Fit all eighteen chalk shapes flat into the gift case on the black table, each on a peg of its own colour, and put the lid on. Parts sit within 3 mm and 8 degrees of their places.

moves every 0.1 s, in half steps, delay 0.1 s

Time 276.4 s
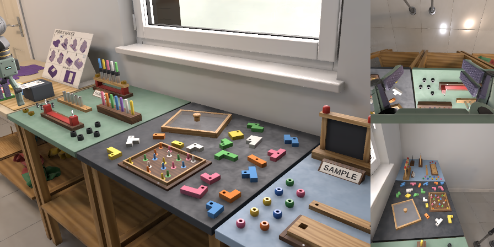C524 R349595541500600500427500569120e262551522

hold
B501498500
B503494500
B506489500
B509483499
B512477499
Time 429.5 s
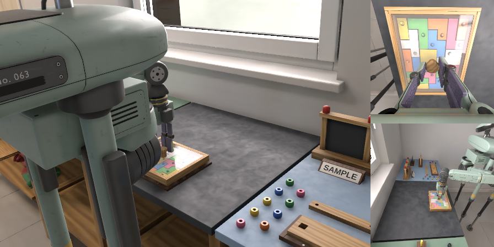C524 R472631508500600500570500571028e392561467

hold
R500502500500500500518
hold
hold
hold
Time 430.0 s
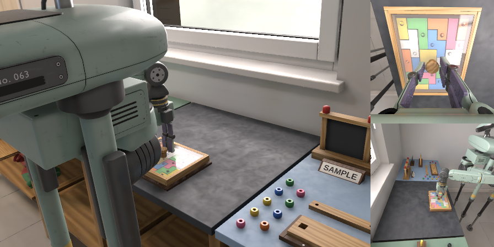C524 R472632508500600500570500571043e392561467

hold
hold
R500490500
R500474500
R497450500
R498430499
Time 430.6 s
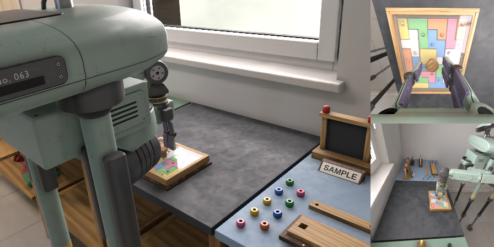C524 R472629508500600500570500571046e392560466

R500418500e502484494
R502412501e502500504
R502424501e502502507
R500442500e506492502
R500464500
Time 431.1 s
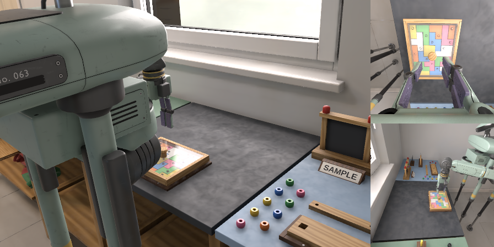C524 R472610508500600500570500572046e392557465

R500484500
hold
R500500500
hold
hold
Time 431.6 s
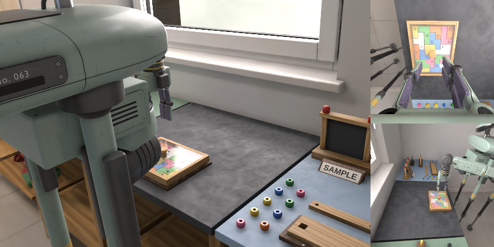C524 R472605508500600500570500571046e393555465

hold
hold
hold
hold
hold
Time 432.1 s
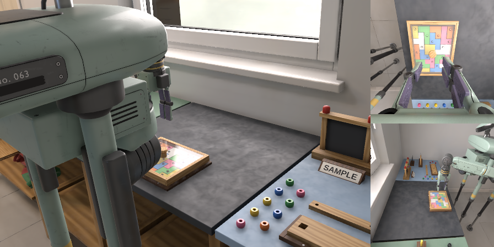C524 R472605508500600500570500571046e393555465

done
